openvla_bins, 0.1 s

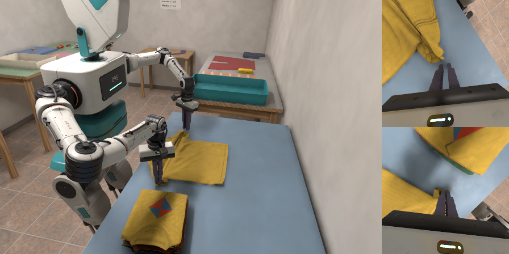R -131 214 984, -3 87 49, -96 11 -25, 3. L -26 0 1374, -3 88 48, -72 -36 60, 14. Base. Camera 691, 3 -87 -49

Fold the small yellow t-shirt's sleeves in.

127 128 128 128 128 128 30 127 128 129 128 128 128 38 128 128 128
